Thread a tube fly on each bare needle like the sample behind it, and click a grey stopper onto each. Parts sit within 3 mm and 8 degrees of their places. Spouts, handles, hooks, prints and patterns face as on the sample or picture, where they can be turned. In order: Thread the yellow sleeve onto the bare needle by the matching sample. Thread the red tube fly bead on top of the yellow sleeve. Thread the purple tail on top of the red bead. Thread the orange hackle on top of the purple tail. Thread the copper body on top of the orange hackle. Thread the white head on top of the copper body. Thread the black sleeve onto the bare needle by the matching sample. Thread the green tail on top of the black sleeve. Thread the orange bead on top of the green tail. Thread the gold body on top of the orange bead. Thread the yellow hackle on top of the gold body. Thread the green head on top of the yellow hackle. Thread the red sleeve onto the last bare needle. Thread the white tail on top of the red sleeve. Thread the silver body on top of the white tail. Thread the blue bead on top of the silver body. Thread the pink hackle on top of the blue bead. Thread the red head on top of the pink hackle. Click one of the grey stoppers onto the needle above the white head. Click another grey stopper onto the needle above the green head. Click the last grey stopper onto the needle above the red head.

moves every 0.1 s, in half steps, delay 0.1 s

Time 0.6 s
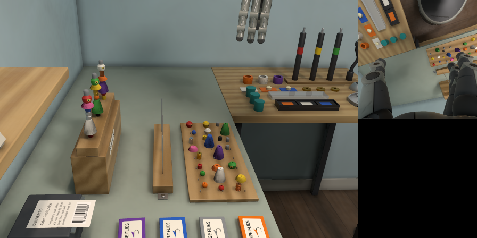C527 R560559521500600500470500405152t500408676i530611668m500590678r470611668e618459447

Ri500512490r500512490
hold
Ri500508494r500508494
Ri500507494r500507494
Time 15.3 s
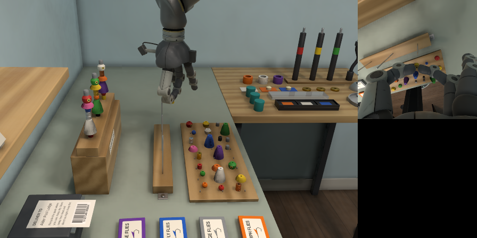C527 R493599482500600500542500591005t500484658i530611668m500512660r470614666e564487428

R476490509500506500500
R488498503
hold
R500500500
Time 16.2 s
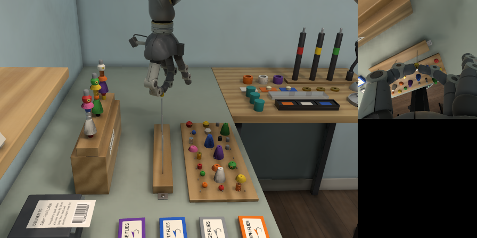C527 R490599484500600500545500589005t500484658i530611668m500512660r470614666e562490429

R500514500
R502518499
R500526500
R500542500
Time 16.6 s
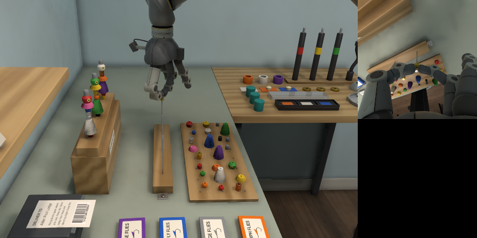C527 R490603484500600500545500589005t500484658i530611668m500512660r470614666e560492429

R500558500
R501568502
R500572500
R502566499
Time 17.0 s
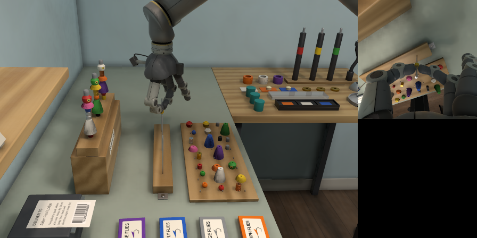C527 R490616484500600500545500589005t500484658i530611668m500512660r470614666e556498431

R502556499e482530497
R500538500e486522496
R500522500e494510500
R500508500
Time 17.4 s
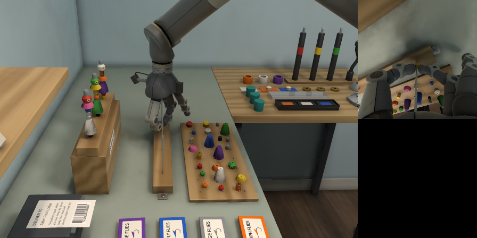C527 R490627484500600500545500589005t500484658i530611668m500512660r470614666e553503431

hold
hold
R500498500
R500494500t500501500m500499500
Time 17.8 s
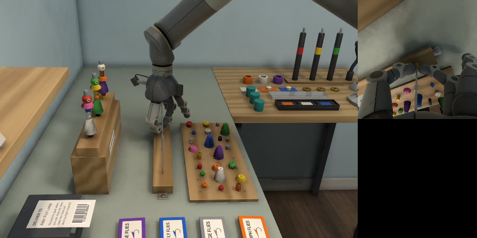C527 R490627484500600500545500589005t500484658i530611668m500512660r470614666e553503431

R500486500t500499500m500501500
R500472500t500497500m500502500
R500444500t500496500m500504500
R502420499i500505496m500506500r500504497
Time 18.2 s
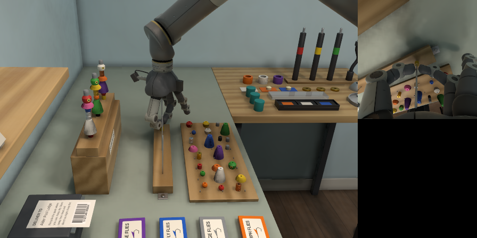C527 R490618484500600500545500589009t500481658i530611668m500514660r470614666e555500430

R509418487i500509493r500507494
R518432470500502500500i500511492r500509493
R532450445500506500500i500509493r500507494
R545466425499508498500i500506495r500505496
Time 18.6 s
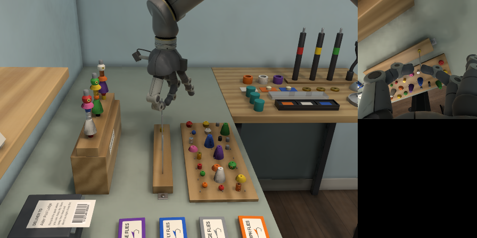C527 R495604475499600500547501588015t500480658i530623659m500518660r470622659e563488424

R552482414499512498500
R554494412499516498500r500502498
R552502412499518498500i500502498
R552508412499520498500
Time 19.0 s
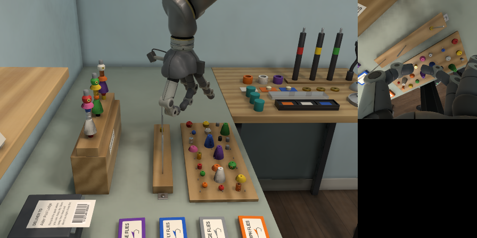C527 R505603458499600500557501582015t500480658i530623659m500518660r470623658e574478412

R552514414499522498500r500503498
R552518414499522498500
R551522417499520498500r500502498
R550528415499518498500
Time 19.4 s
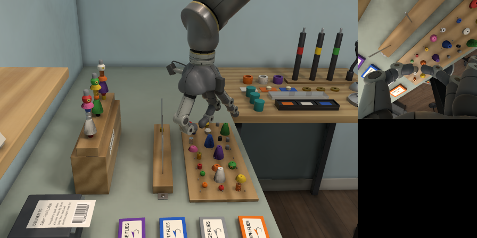C527 R517607439500600500570500572015t500480658i530623659m500518660r470625657e583473402

R549536417500518500500
R547542424500516500500
R539546439499510498500
R527548455499506498500
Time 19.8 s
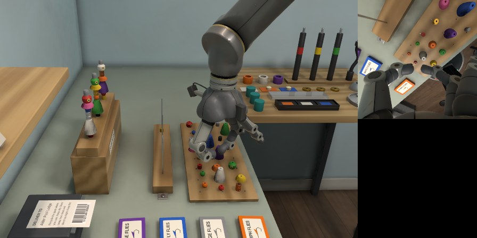C527 R528617421500600500578500563015t500480658i530623659m500518660r470625657e587473394

R516540475500504500500
R507528490
hold
hold
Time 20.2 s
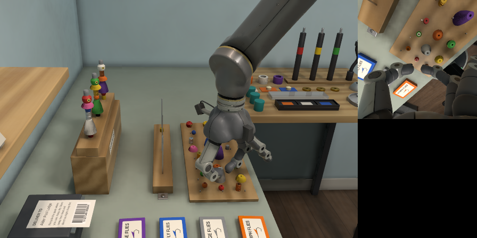C527 R529622418500600500579500562015t500480658i530623659m500518660r470624657e585476391

R500500500
R500500500
R500502500
R500510500
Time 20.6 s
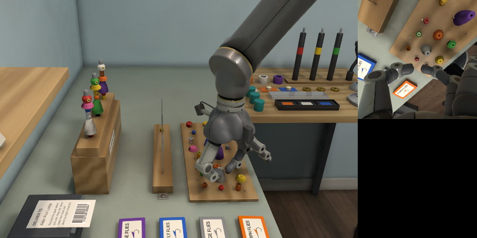C527 R529623418500600500579500562015t500480658i530623659m500518660r470624657e585476391

R500520500
R498530501
R500534500
R500532500
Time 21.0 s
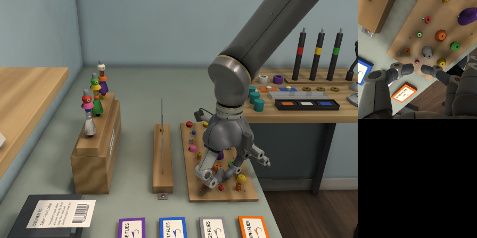C527 R529630418500600500579500562015t500480658i530623659m500518660r470624657e581479391

R501526502
R501516502
R500508500
hold
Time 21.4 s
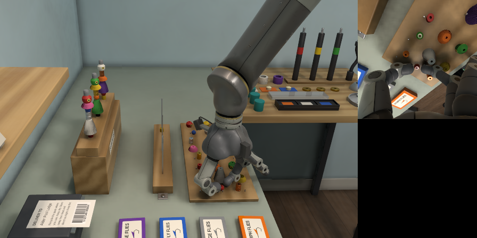C527 R529633418500600500579500562015t500480658i530623659m500518660r470625657e578482391

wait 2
Rt500505500i500502498m500495500
hold
R502498499t500505500m500495500
Rt500504500m500495500
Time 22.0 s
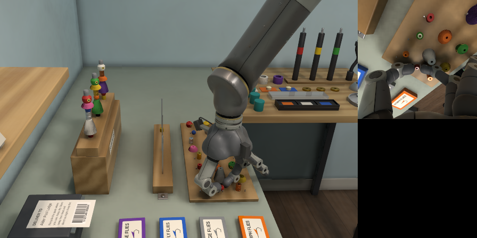C527 R529633418500600500579500562008t500483658i530622659m500515660r470625657e578481391

Rt500500499i500501499m500497498r500498501
Ri500499501r500494505
R501498502i500497502r500493506
R501490502t500502499i500497503m500497499r500494505
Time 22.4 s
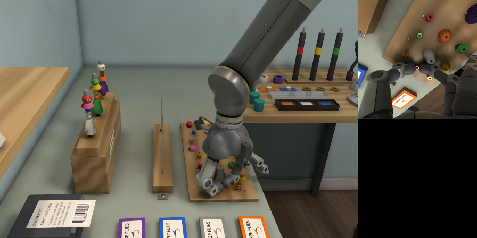C527 R529633418500600500579500562007t500483658i530621661m500513660r470621660e578481391

R497474505i500497502r500493505
R493458510i500495504r500494505
R481446528500502500500r500495504
R469438551500508500500i500495503r500496503
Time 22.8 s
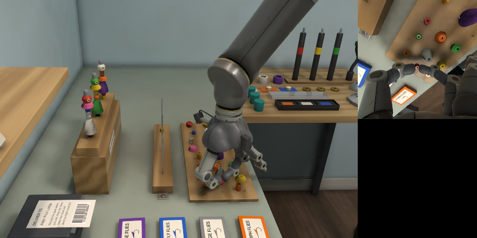C527 R527624422500600500579500561007t500483658i530615665m500513660r470614666e582477393

R459440568499514498500i500498501r500499500
R453446576499520498500i500498501
R452454578500524500500i500498501r500499500
R452460580500526500500
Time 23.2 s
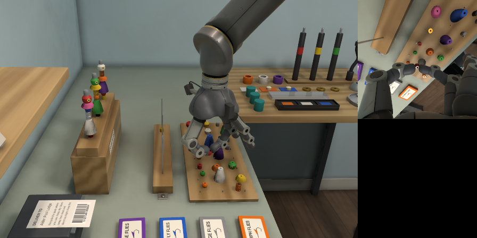C527 R519613436500600500586500551006t500483658i530613666m500513660r470612667e580477398

R451466583500530500500
R449468583500530500500
R451470583501530502500
R451474583501528502500
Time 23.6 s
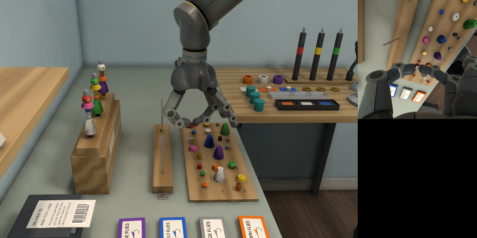C527 R508605454500600500595500531006t500483658i530610668m500513660r470610668e572482404

R449476583500526500500
R448478586500524500500
R450482581501520502500
R458486570501514502500
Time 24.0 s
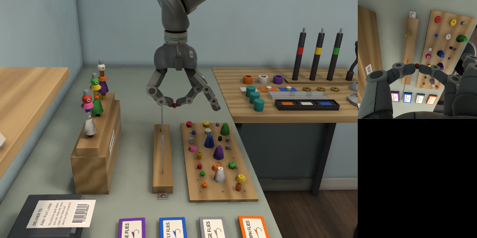C527 R495599475501600500600500509006t500483658i530610668m500513660r470610668e562491414

R467494553501508502500
R479500535
R490502517
R497502505
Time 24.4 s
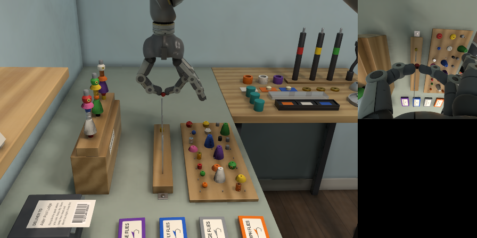C527 R490599484500600499600500506006t500483658i530610668m500513660r470610668e557495420

hold
hold
hold
R500506500
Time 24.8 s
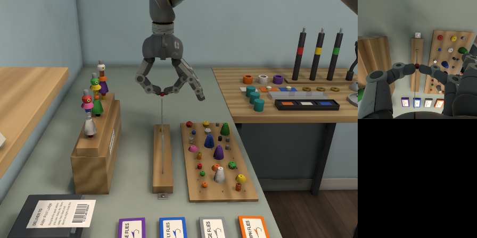C527 R490599484500600500600500506006t500483658i530610668m500513660r470610668e557495420

R498512499
R498516499
R500516500
R500526500
